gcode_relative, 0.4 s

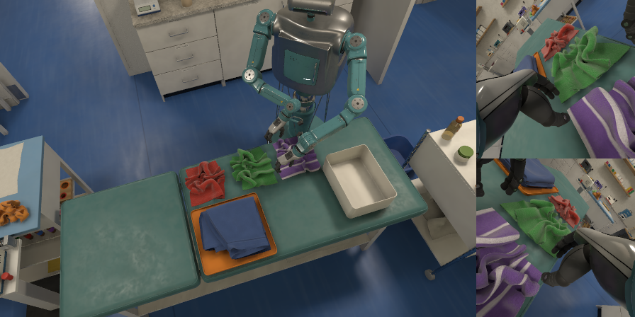R 475 22 788, -1 1 -100, 82 -58 -1, 48, tips 15 16 124, 21 78 125, 4 78 125. L 622 150 789, -2 1 -100, -77 64 2, 46, tips 15 -17 125, 21 -78 125, 4 -79 125. Base. Camera 1460 462 2253, -44 -32 -84, -50 87 -7

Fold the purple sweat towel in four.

T1 G91 G1 X2.8 Y-2.3 Z-38.2 A0.8 B1.2 C0.0 S47.6
T2 G91 G1 X3.1 Y-2.8 Z-38.0 A1.0 B0.7 C0.0 S44.6
T2 M100 (thumb) 0.1 0.1 -0.1
T2 M100 (index) 0.0 2.0 0.0
T2 M100 (middle) 0.0 1.9 -0.1
M100 (base) -0.2 0.2 0.0
